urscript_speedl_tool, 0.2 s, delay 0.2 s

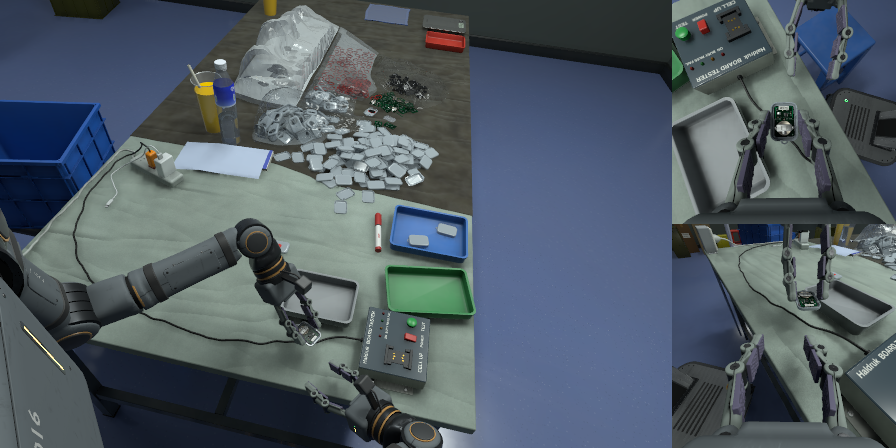R 27 818 351, -66 38 65, 70 0 71, 54. L -17 789 444, 46 82 -35, -61 1 -79, 37. Camera 865, 4 73 69, 100 -6 0

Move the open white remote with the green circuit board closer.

speedl(in_tool([0.000, 0.000, 0.000, 0.00, 0.00, 0.00]), a=5) # right
rq_move(125) # right
speedl(in_tool([-0.039, 0.012, 0.066, 0.00, -0.01, 0.04]), a=5) # left
rq_move(176) # left
